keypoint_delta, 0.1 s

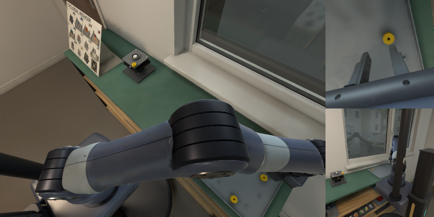R 331 616 87, -1 100 0, 64 0 -77, 35. Base. Camera 691, -6 86 51, 100 7 0

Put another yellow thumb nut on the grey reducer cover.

R514515487501501498503500499
